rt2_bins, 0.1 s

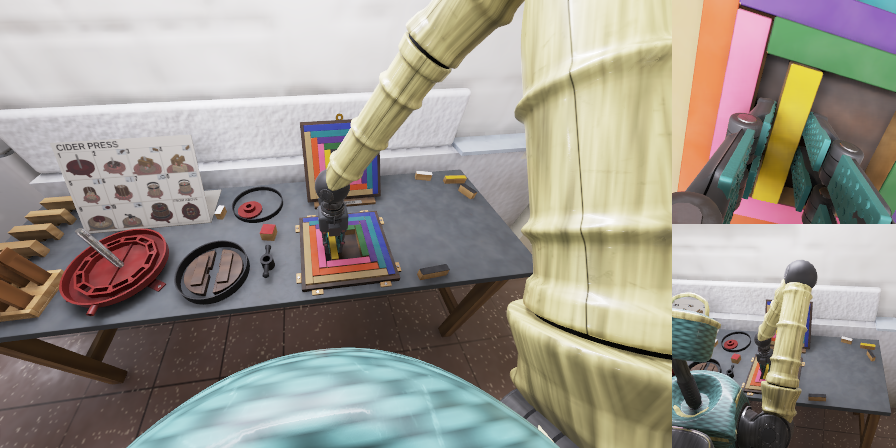R 597 -64 750, 0 0 -100, -1 -100 0, 26. Base. Camera 129 -11 1347, 68 -9 -73, -13 -99 0

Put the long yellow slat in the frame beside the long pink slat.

0 127 128 128 130 128 128 173 128 128 128
